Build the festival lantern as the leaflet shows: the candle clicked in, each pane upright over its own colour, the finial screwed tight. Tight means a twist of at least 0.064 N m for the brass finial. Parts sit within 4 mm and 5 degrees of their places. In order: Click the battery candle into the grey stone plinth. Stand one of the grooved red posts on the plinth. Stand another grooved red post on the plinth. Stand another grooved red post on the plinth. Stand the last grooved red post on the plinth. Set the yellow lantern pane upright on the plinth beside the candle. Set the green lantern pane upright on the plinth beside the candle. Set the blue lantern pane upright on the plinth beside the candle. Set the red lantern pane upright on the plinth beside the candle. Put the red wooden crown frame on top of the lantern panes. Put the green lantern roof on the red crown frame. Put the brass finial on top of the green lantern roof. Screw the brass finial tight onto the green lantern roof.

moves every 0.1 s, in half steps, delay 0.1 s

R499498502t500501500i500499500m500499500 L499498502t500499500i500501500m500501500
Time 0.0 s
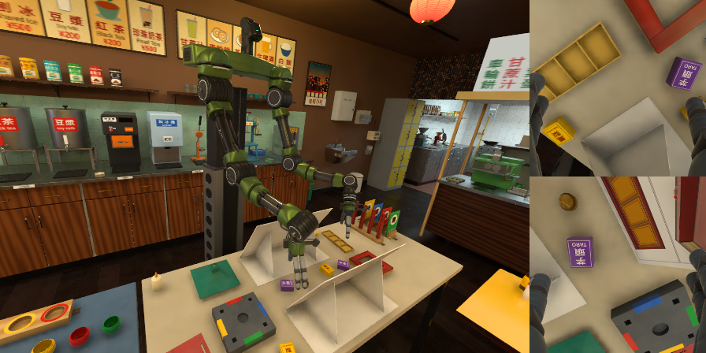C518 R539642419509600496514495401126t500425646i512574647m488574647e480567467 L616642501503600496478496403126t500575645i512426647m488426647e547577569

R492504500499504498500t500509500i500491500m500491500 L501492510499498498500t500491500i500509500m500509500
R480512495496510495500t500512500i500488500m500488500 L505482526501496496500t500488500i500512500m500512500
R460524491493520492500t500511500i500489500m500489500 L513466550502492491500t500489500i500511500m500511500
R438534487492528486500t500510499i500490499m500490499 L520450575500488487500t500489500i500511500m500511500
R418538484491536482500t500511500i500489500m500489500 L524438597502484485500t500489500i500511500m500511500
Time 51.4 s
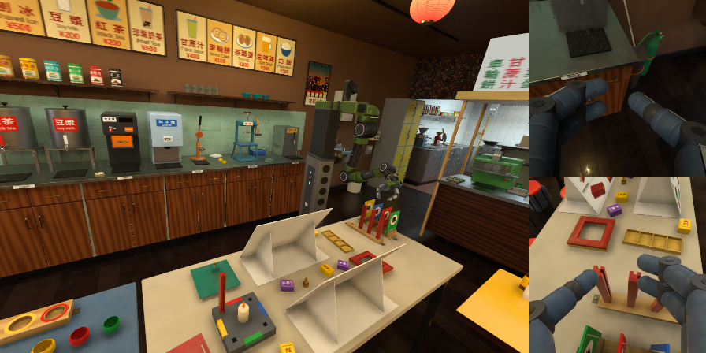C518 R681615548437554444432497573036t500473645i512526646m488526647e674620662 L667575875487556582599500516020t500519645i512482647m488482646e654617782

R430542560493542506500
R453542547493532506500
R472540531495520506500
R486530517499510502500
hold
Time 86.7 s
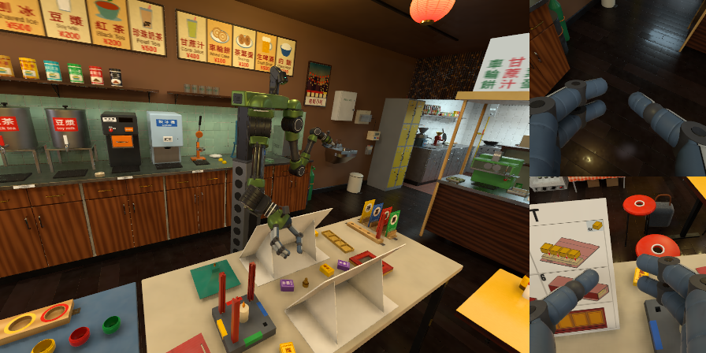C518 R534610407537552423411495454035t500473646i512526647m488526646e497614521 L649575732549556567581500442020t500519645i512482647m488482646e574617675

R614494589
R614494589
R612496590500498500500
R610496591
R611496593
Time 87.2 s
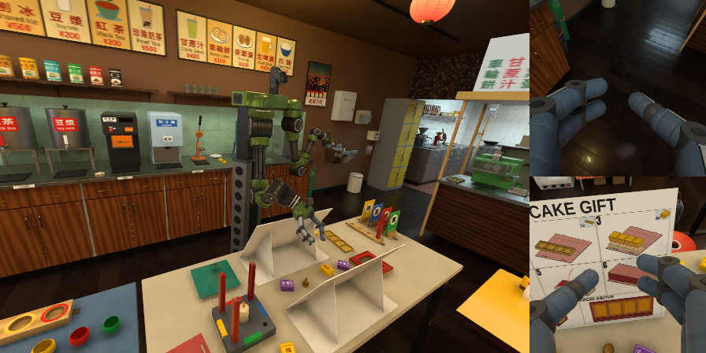C518 R557609425536553423411495455035t500473646i512526647m488526646e503619534 L649575732549556567581500442020t500519645i512482647m488482646e574617675

R611498593502498499500
R610498591
R610498591
R609498593
R609500593
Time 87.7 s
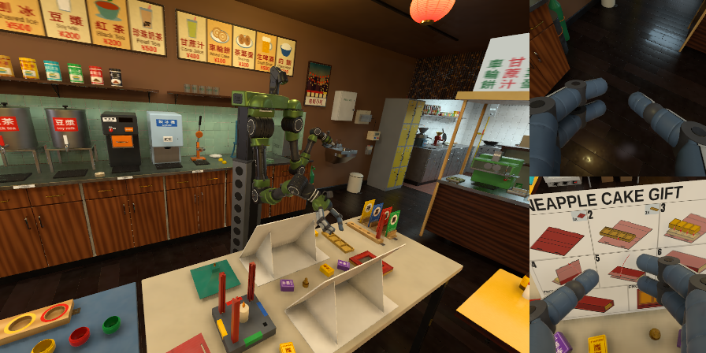C518 R581609444537553424411495454035t500473646i512526647m488526646e506620543 L649575732549556567581500442020t500519645i512482647m488482646e574617675

R607500596
R607500594499498498500
R607502596
R607502594
R605502596501498498500
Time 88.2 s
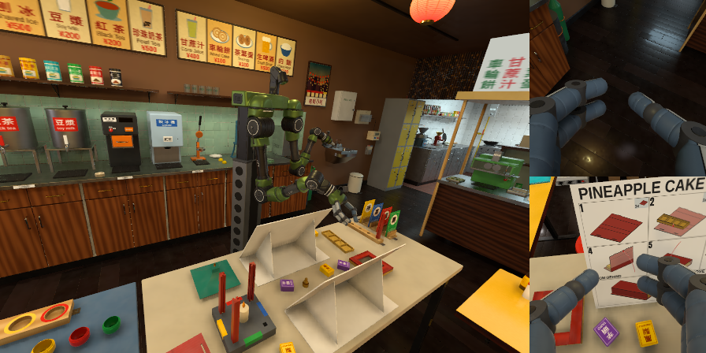C518 R604609464537553424411495454035t500473646i512526647m488526646e510620548 L649575732549556567581500442020t500519645i512482647m488482646e574617675

R605504596
R605504596
R604506599499498496500
R604506599
R602508599
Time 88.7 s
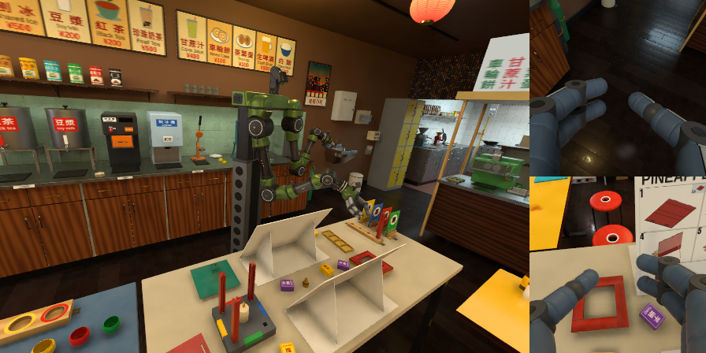C518 R626610484538553424412496454035t500473646i512526647m488526646e519619549 L649575732549556567581500442020t500519645i512482647m488482646e574617675

R604506599
R602510599499498498500
R602512599
R600514598499498496500
R598516598
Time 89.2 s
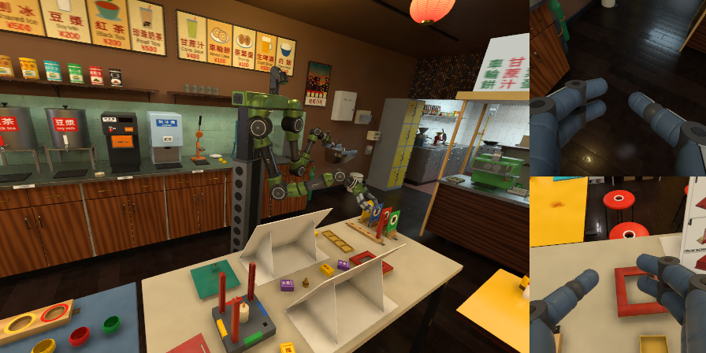C518 R648613505539552424412497453035t500473646i512526647m488526646e532615553 L649576733549556567581500442020t500519645i512482647m488482646e574617675

R598520600
R598524600499500498500
R593530596499500498500
R587536589
R564538569
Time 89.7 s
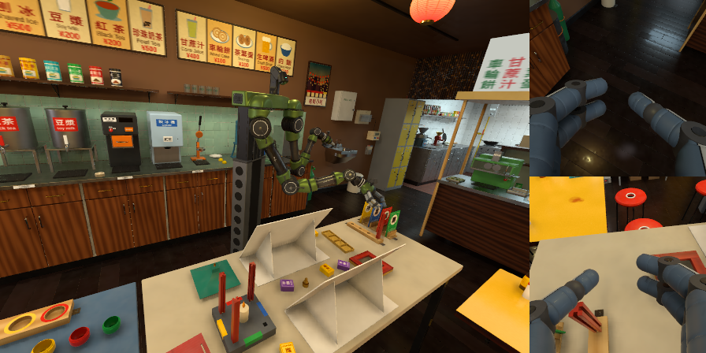C518 R669617525539551423411498454035t500473646i512526647m488526646e547607559 L649576733549556567581500442020t500519645i512482647m488482646e574617675

R543538548499498498500
R519526523
hold
hold
R498500501
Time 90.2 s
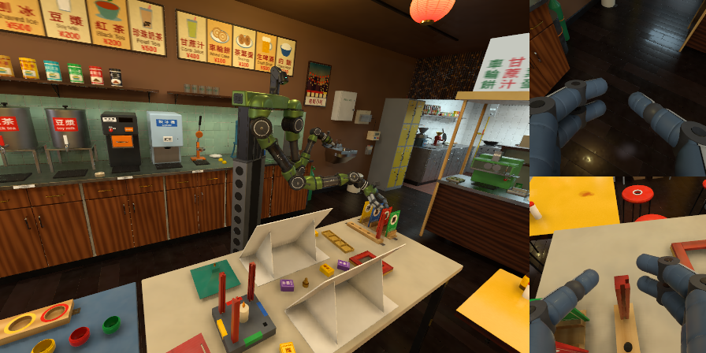C518 R679624535540550423412498453035t500473646i512526647m488526646e554602563 L649576733549556567581500442020t500519645i512482647m488482646e574617675

hold
hold
R496512495
R495528489
R495548485
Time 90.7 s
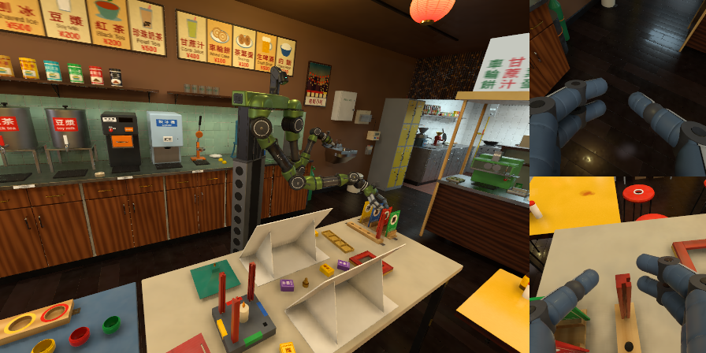C518 R679625535540550423412498453035t500473646i512526647m488526646e555602563 L649576733549556567581500442020t500519645i512482647m488482646e574617675

R499558484t500505500i500496500m500496500
R500556487i500495500m500495500
R499546490t500505500i500495500
R498530494t500505500i500495500m500495500
Rt500505500i500495500m500495500
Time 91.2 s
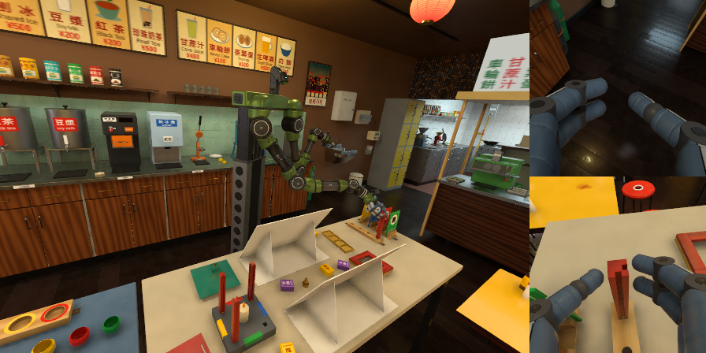C518 R679636532540550423412498453026t500478646i512521647m488521646e555602562 L649576733549556567581500442020t500519645i512482647m488482646e574617675

Rt500505500i500495500m500495500
Rt500505500i500495500m500495500
Rt500505500i500495500m500495500
Rt500501500i500499500m500499500
Rt500507497i500495498m500496498
Rt500513494i500490496m500491496
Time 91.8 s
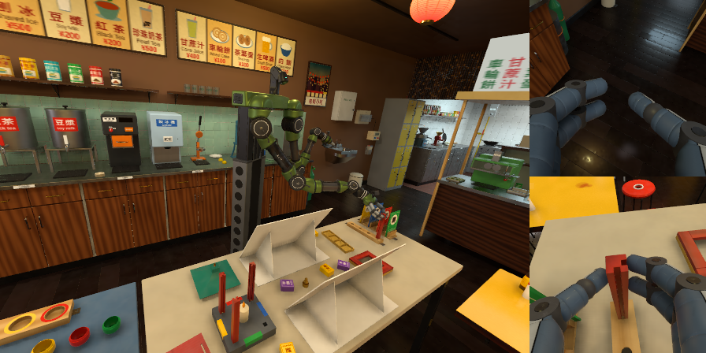C518 R679637532540550423412498453015t500484646i512516647m488516647e555602562 L649575733549556567581500442020t500519645i512482647m488482646e574617675

Rt500518491i500486494m500487494
Rt500516492m500487495
R496486501t500516493
R496474501m500486495
R498458501
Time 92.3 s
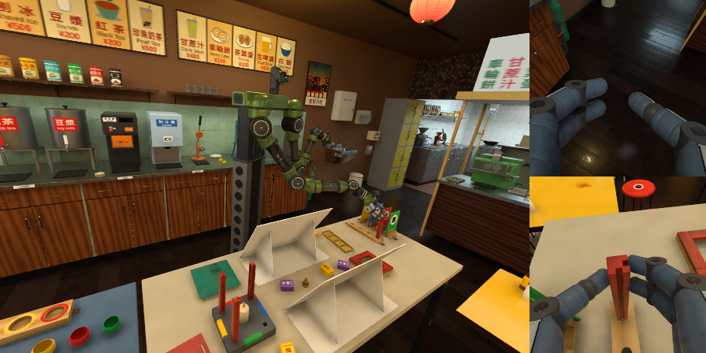C518 R679637532540550423412498453012t500486644i512515647m488516646e555602562 L649576733549556567581500442020t500519645i512482647m488482646e574617675

R498448499
R498446499
R496454499
R496470499
hold
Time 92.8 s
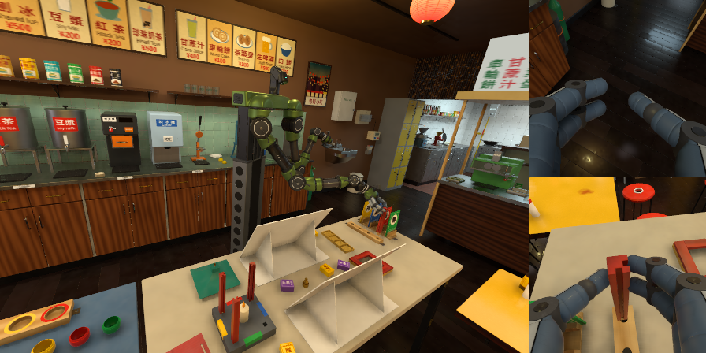C518 R679627532540550423412498453012t500486644i512515647m488516646e555602562 L649576733549556567581500442020t500519645i512482647m488482646e574617675

R498492499
hold
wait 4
R495498497
hold
hold
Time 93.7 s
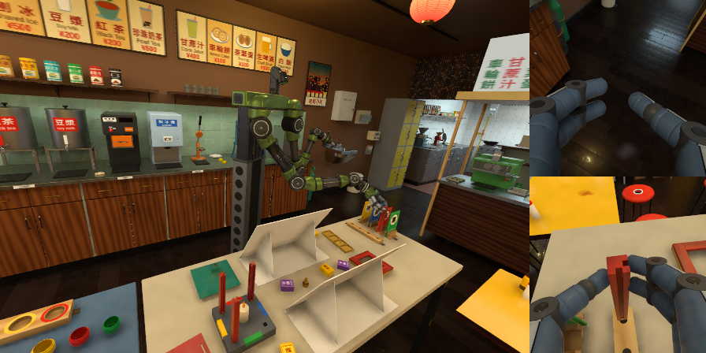C518 R679626532540550423412498453012t500486644i512515647m488516646e555602562 L649576733549556567581500442020t500519645i512482647m488482646e574617675

R497498497
Rt500515494i500485494
hold
hold
R487484491500502500500
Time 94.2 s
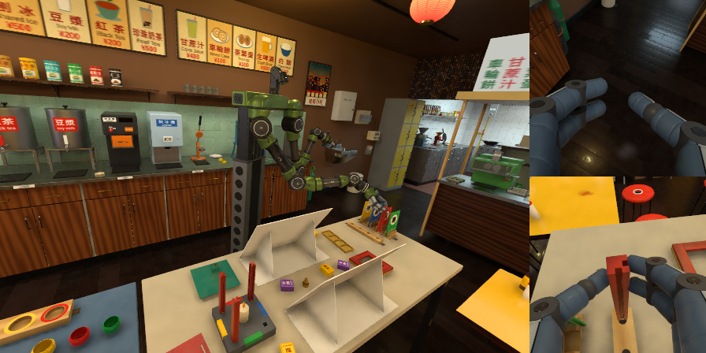C518 R679626532540550423412498453012t500486645i512515647m488515646e554602562 L649576733549556567581500442020t500519645i512482647m488482646e574617675

R475468480
R452458456500504500500
R431454435500504500500
R411458418500506500500
R402462408
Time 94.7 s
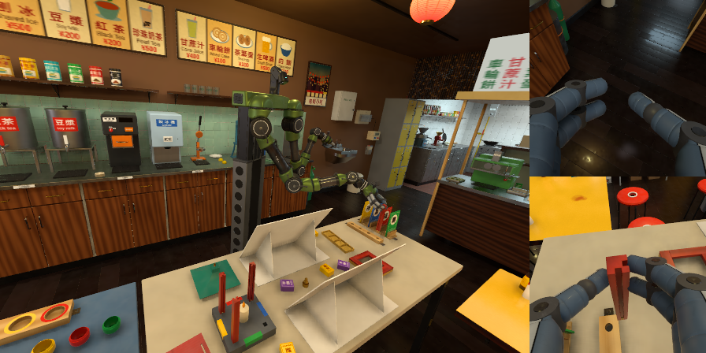C518 R671620524538550422411498455012t500486645i512515647m488515646e550606560 L649576733549556567581500442020t500519645i512482647m488482646e574617675

R397468405500506500500
R395474404
R393476404498506501500
R392480402498506501500
R392482402
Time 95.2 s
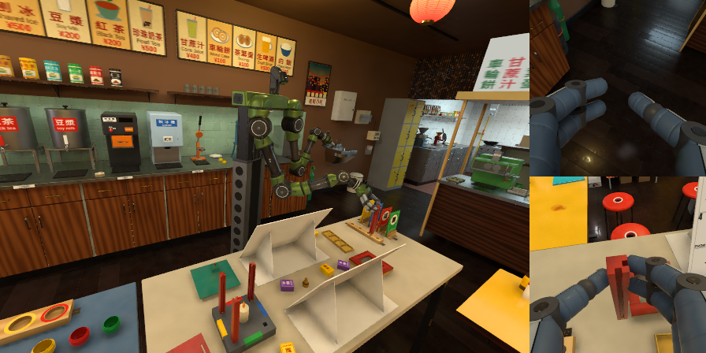C518 R650614505536550421410498457012t500486645i512515647m488515646e535614554 L649576733549556567581500442020t500519645i512482647m488482646e574617675

R392484402500506500500
R391486405
R391486407501506502500
R389488407
R389488407
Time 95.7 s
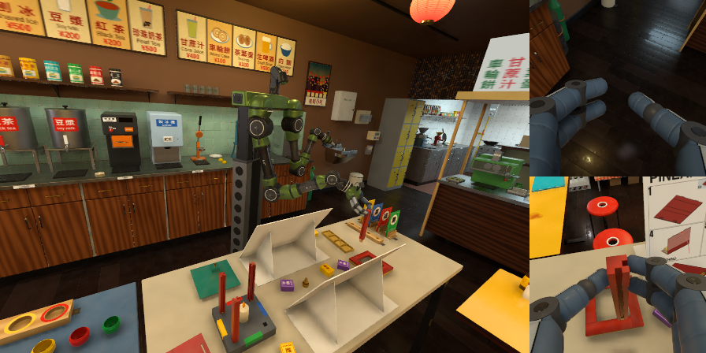C518 R628611485533550420408498460012t500486645i512515646m488515646e521618550 L649575733549556567581500442020t500519645i512482647m488482646e574617675

R387490408500504500500
R387490408500504500500
R387492408
R387490408498504501500
R386492409499504502500
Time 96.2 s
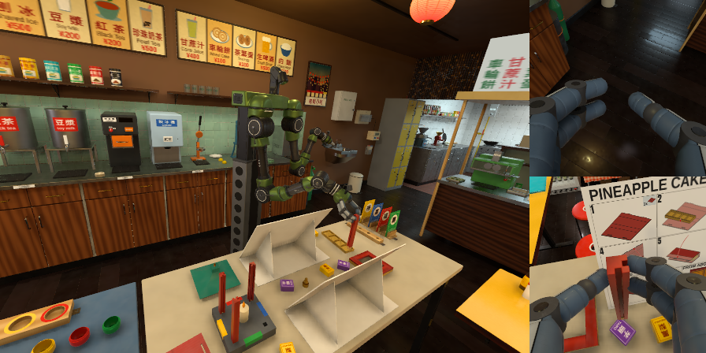C518 R606609465532551420408497462012t500486645i512515646m488515646e511620549 L649575733549556567581500442020t500519645i512482647m488482646e574617675

R386494411
R386496411
R384496411
R384498411500502500500
R384498411
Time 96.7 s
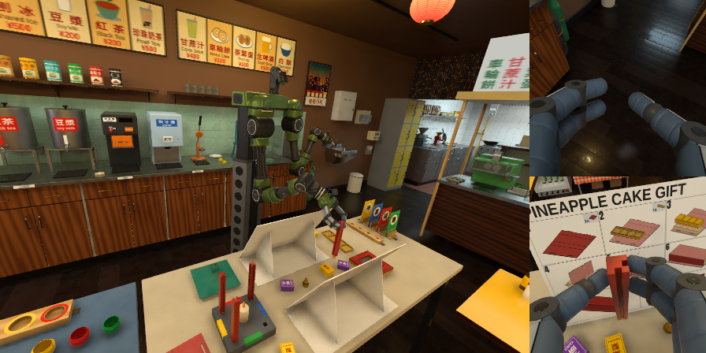C518 R583608446530551419407497463012t500486645i512515646m488515646e506621547 L649575732549556567581500442020t500519645i512482647m488482646e574617675

R385500413
R385500413
R383502414501500502500
R383506414
R385508413501498502500
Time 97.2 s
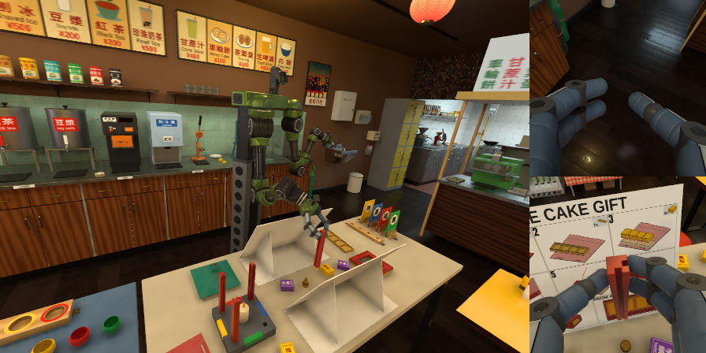C518 R559609428530551419407496463012t500486645i512515646m488515646e503620540 L649575732549556567581500442020t500519645i512482647m488482646e574617675

R385510413
R385512413498496501500
R386516411
R388522410498496499500
R391526411499496498500
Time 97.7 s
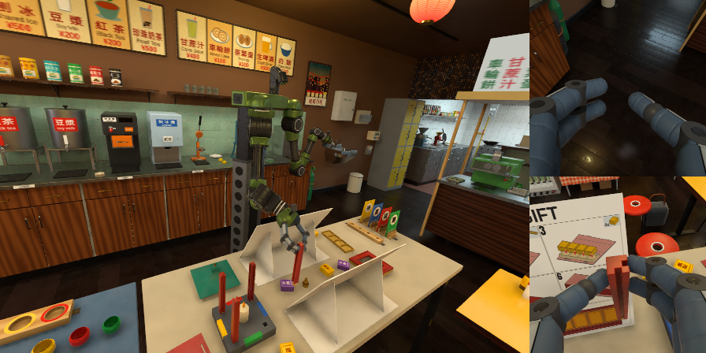C518 R536612409532551420408496461012t500486645i512515646m488515646e499617528 L649575732549556567581500442020t500519645i512482647m488482646e574617675

R395532412499494498500t500514495
R400536417498494501500
R417546431498496501500
R437552448498496501500
R459556468
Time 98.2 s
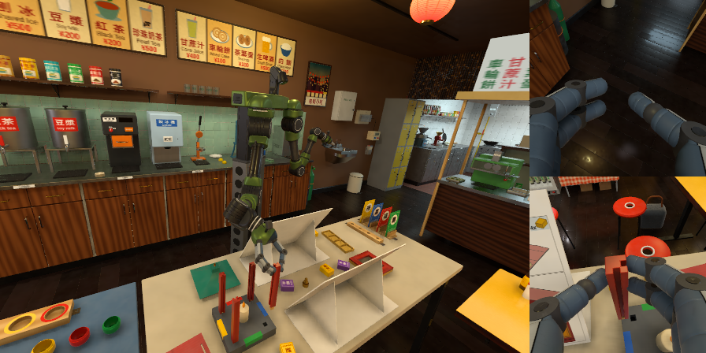C518 R516620392536550421410496457013t500485645i512514646m488515646e491610513 L649575732549556567581500442020t500519645i512482647m488482646e574617675

R478552483
R490538495
hold
hold
hold
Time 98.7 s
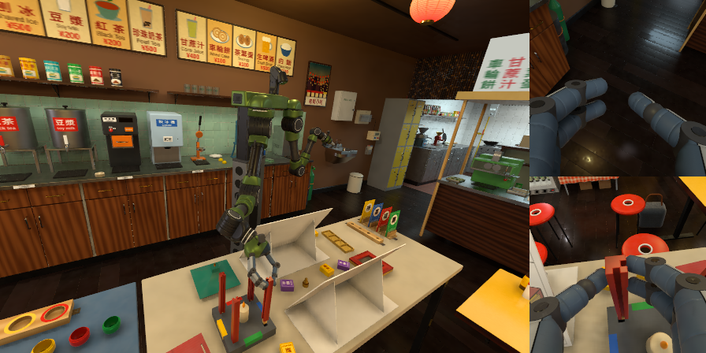C518 R513628388536549421410496456013t500485645i512514646m488514646e489608509 L649575732549556567581500442020t500519645i512482647m488482646e574617675

hold
hold
hold
hold
R502498506t500516493
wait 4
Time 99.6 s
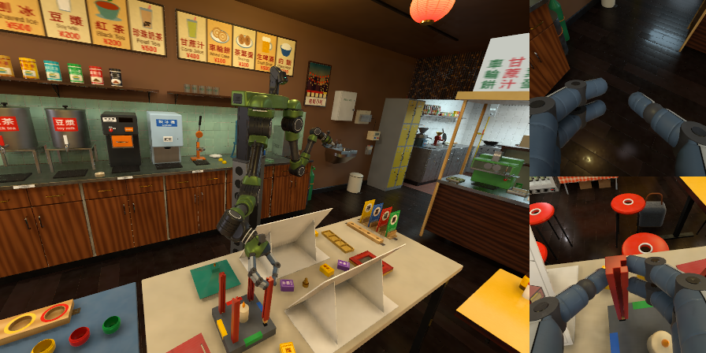C518 R513628389536550421410496456012t500485645i512514646m488515646e489608510 L649575732549556567581500442020t500519645i512482647m488482646e574617675

R501498502499496498500
R501500502499492498500
R501504502
R501510502500496500500
R499512502
R499514502
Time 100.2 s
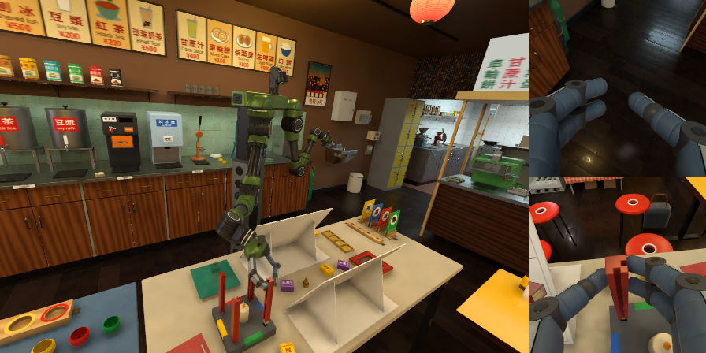C518 R513629389539549422412496453012t500485645i512514646m488515646e489607509 L649575732549556567581500442020t500519645i512482647m488482646e574617675

R499518502
R499522502
R496522499501500498500
R493520498503500497500
R493512498503500497500
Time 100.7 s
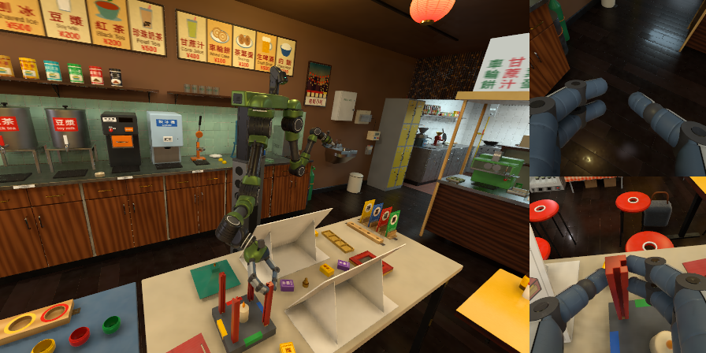C518 R513634389540549423412497453012t500485645i512514646m488515646e489607509 L649575732549556567581500442020t500519645i512482647m488482646e574617675

R496506499
hold
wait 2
Rt500512496i500489496m500490497
R498500501500498500500t500504499i500496499m500497499
Rt500499500i500501500m500501500
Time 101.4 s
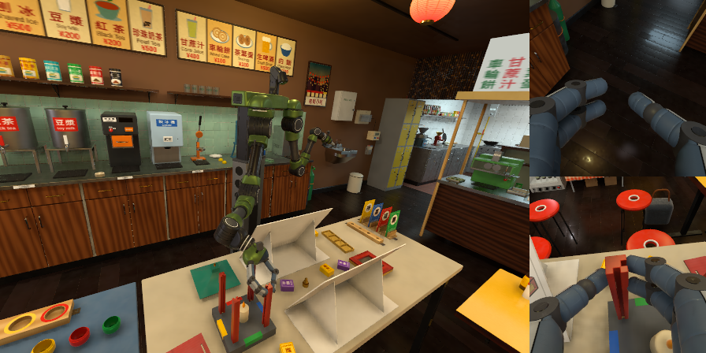C518 R513635388540550423412498453013t500485645i512514646m488515646e488606508 L649575732549556567581500442020t500519645i512482647m488482646e574617675

Rt500498500i500502500m500502500
Rt500497500i500503500m500503500
R498494501t500496500i500504500m500504500
R499476502t500492500i500508500m500507500
R499452502
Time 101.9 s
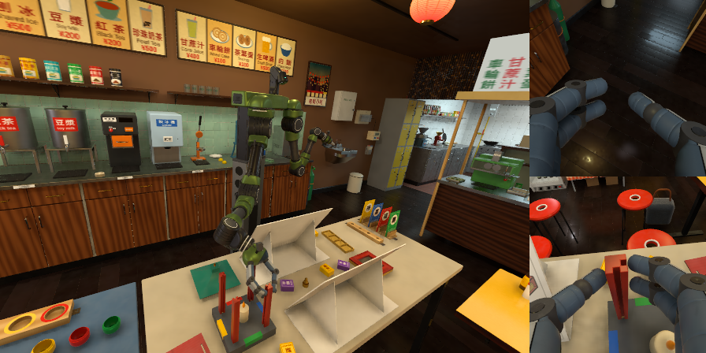C518 R513635388541550424412498452022t500480646i512519647m488519646e488606507 L649575732549556567581500442020t500519645i512482647m488482646e574617675

R501422504
R505400509500498500500t500504500i500496500m500497500
R520402519500492500500t500506498i500495499m500496499
R537418535500486500500t500503500i500497500m500497500
R563442557501478502500t500504499i500497499m500497499
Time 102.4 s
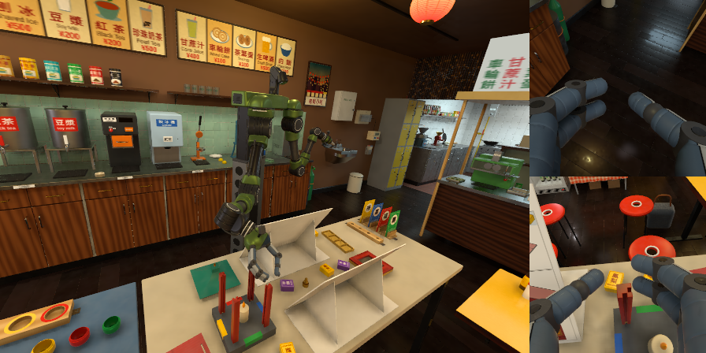C518 R514619390542550424413498450024t500479645i512520646m488520646e488606507 L649575732549556567581500442020t500519645i512482647m488482646e574617675

R582456574502472501500t500509497i500493498m500493498
R596466586503468503500t500502500i500498500m500499500
R600472593503468503500t500506498i500494499m500495499
R604478597501468504500t500495502i500503501m500503501
R606482598501470502500i500503501
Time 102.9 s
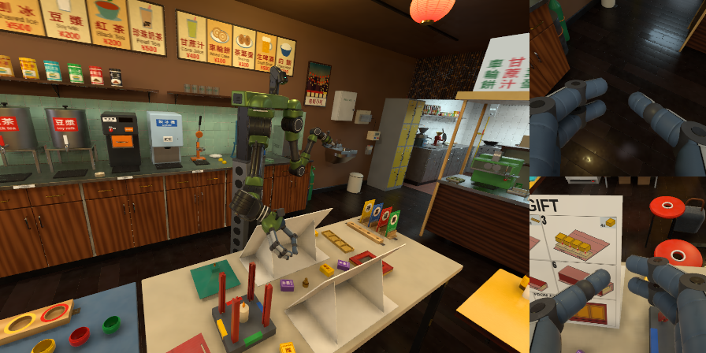C518 R532611406555552435424497434013t500485643i512515645m488516645e493609511 L649575732549556567581500442020t500519645i512482647m488482646e574617675

R606486598502470501500m500503501
R606488598502470501500
R604490599503470503500
R604492599503472503500
R602494599503472503500
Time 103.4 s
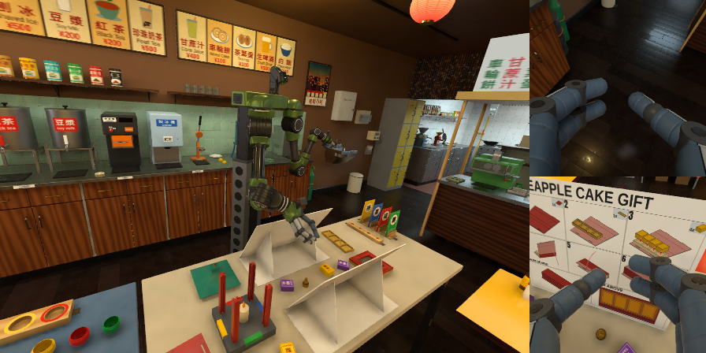C518 R555608426566555448440497420022t500480645i512519647m488519646e500613519 L649575732549556567581500442020t500519645i512482647m488482646e574617675

R603496601502472501500
R601496602502472501500
R601498602502474501500
R601498602501474502500
R601498602501474502500
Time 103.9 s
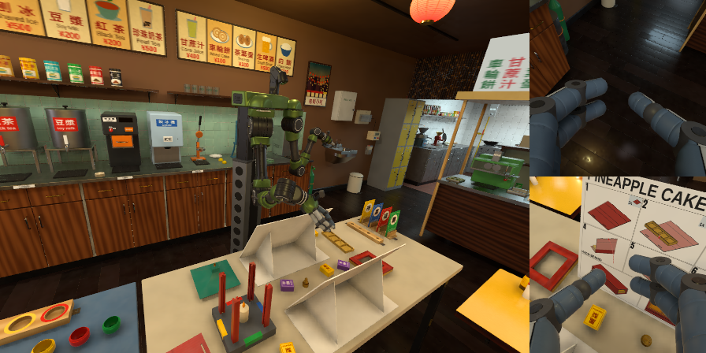C518 R576608448573557462456497410022t500480645i512519647m488519646e506615525 L649575732549556567581500442020t500519645i512482647m488482646e574617675

R599498604502474501500
R598500605502476501500
R598502605502476501500
R596502605501476502500
R596500607501476502500
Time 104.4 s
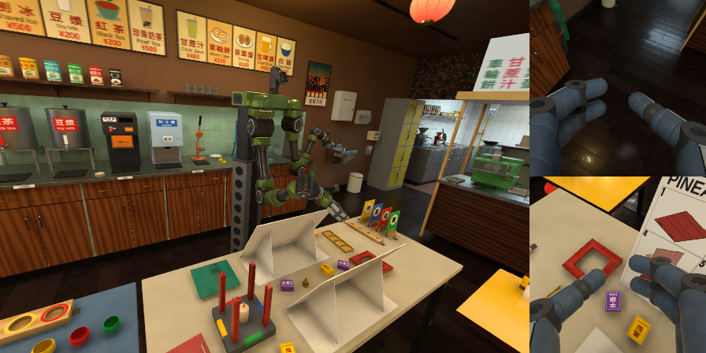C518 R598608470577558476472497404022t500480645i512519647m488519646e511617531 L649575732549556567581500442020t500519645i512482647m488482646e574617675

R594500608501476502500
R594502608502476501500
R594504608502476501500
R593504610501478502500
R591504611501478502500
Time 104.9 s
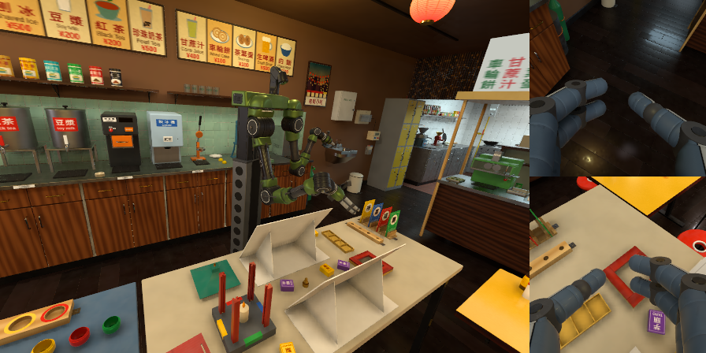C518 R618609492579560489489497401022t500480645i512519647m488519646e518616535 L649575732549556567581500442020t500519645i512482647m488482646e574617675

R589506611501478502500
R589506611500478500500
R589506611500480500500
R588508614500480500500
R586508614500480500500
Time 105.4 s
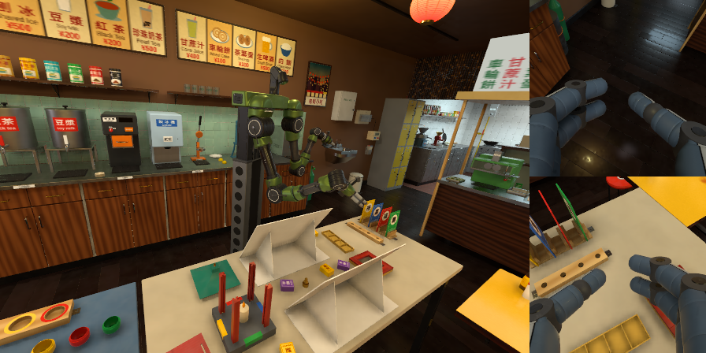C518 R637610516579561501503497400022t500480645i512519647m488519646e527615539 L649575732549556567581500442020t500519645i512482647m488482646e574617675

R584510615500480500500
R584510615500480500500
R584512615498480501500
R582512616498480501500
R582514616499480502500
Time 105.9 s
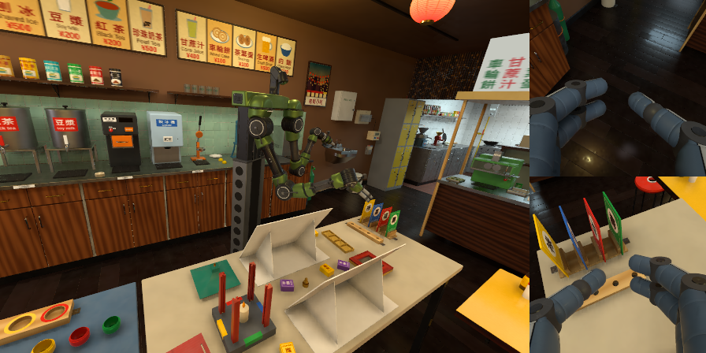C518 R655613540578562512518496402022t500480645i512519647m488519646e538611543 L649575733549556567581500442020t500519645i512482647m488482646e574617675

R580516616499480502500
R578518617498482501500
R576524617498482501500
R574528616498480501500
R573532612498480501500
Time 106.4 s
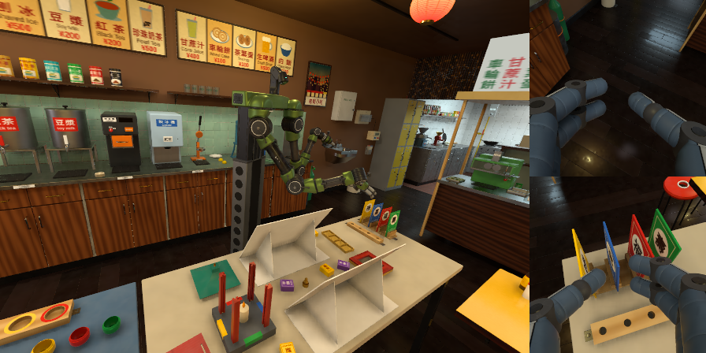C518 R671617563575563520530495405022t500480645i512519647m488519646e552604549 L649576733549556567581500442020t500519645i512482647m488482646e574617675

R566536604498482501500
R549540581498486501500
R531538556498490501500
R514526527
R503514512
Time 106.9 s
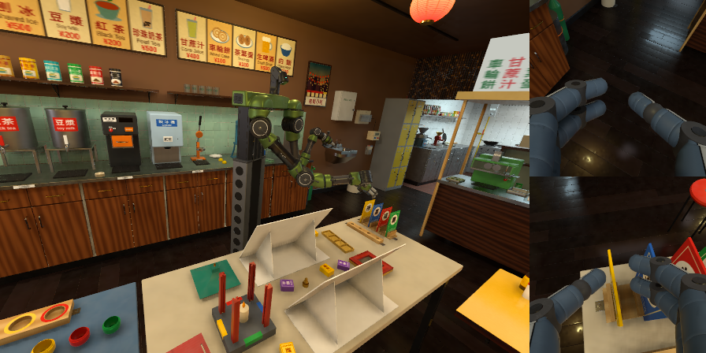C518 R684626584571564528541494409022t500480645i512519647m488519646e564593556 L649576733549556567581500442020t500519645i512482647m488482646e574617675

hold
hold
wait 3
R495498497
R494498495
hold
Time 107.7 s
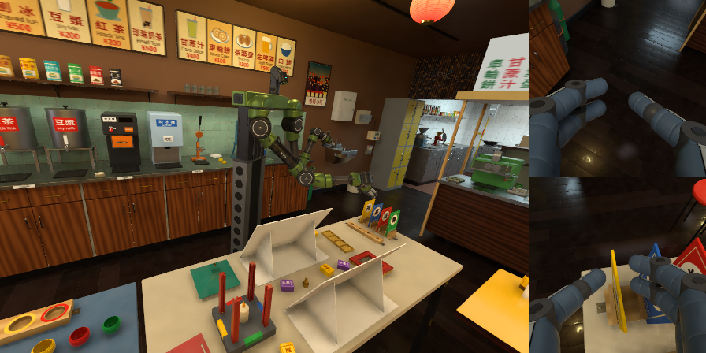C518 R684627584571564529542494409022t500480645i512519647m488519646e565592556 L649576733549556567581500442020t500519645i512482647m488482646e574617675

hold
hold
R498510501
R499526502
R501544504
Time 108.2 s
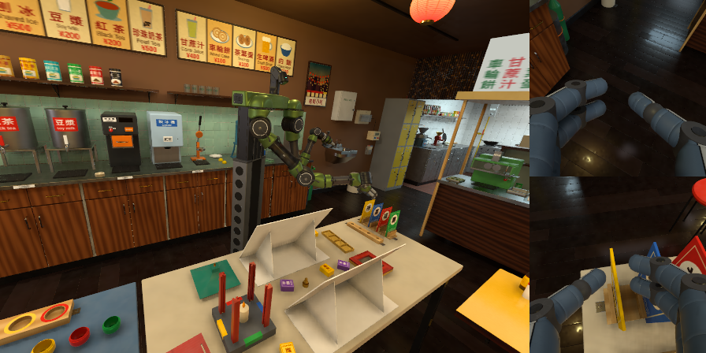C518 R684628584571564528542494409022t500480645i512519647m488519646e565592556 L649576733549556567581500442020t500519645i512482647m488482646e574617675

R504554505t500504500i500496500m500497500
R503552503i500495500m500496500
R502544501t500505500i500495500
R500526500t500505500i500495500m500496500
Rt500505500i500495500m500496500
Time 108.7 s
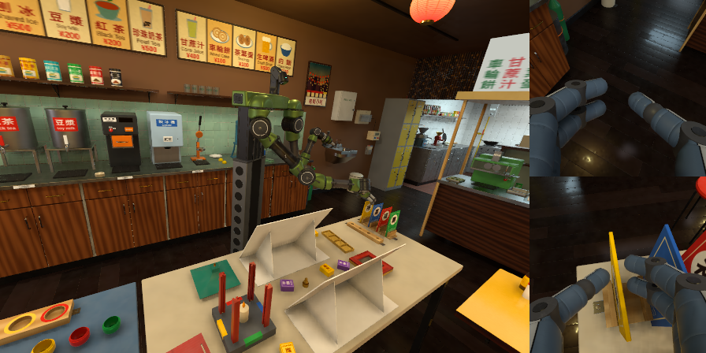C518 R685638585571564529542494409013t500485645i512514647m488515646e567591556 L649576733549556567581500442020t500519645i512482647m488482646e574617675

Rt500505500i500495500m500496500
R496500499500498500500t500505500i500495500m500496500
Rt500505500i500495500m500496500
Rt500501500i500499500m500496500
Rt500499500m500496501
